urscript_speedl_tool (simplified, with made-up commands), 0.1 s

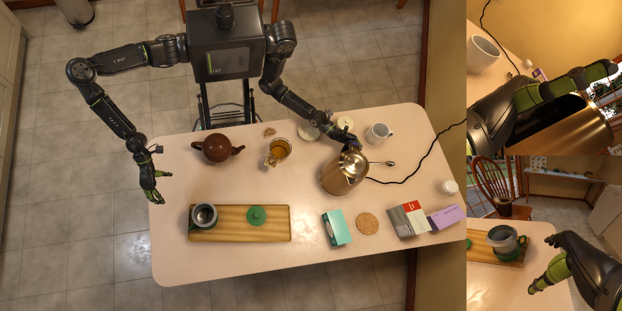R -278 1163 299, 47 87 -14, -21 -4 -98, 96, tips 15 -12 123, 21 106 124, 4 106 125, -13 107 122, -28 104 102. L 501 1187 444, 10 -1 -100, -100 0 -10, 30, tips 123 -5 34, 22 -50 90, 5 -50 95, -11 -47 90, -30 -49 81. Base. Camera 1335, 0 94 35, 100 1 0

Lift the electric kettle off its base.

right: speedl(in_tool([0.000, 0.000, 0.000, 0.00, 0.00, 0.00]), a=5)
right: rq_move(0)
right: set_thumb([0.000, 0.000, 0.000])
right: set_index([0.000, 0.000, 0.000])
right: set_middle([0.000, 0.000, 0.000])
right: set_ring([0.000, 0.000, 0.000])
right: set_little([0.000, 0.000, 0.000])
left: speedl(in_tool([0.000, 0.000, 0.000, 0.00, 0.00, 0.00]), a=5)
left: rq_move(190)
left: set_thumb([0.000, 0.000, 0.000])
left: set_index([-0.004, 0.014, -0.031])
left: set_middle([-0.001, 0.016, -0.036])
left: set_ring([0.003, 0.017, -0.032])
left: set_little([0.000, 0.000, 0.000])
set_base([0.000, 0.000, 0.00])
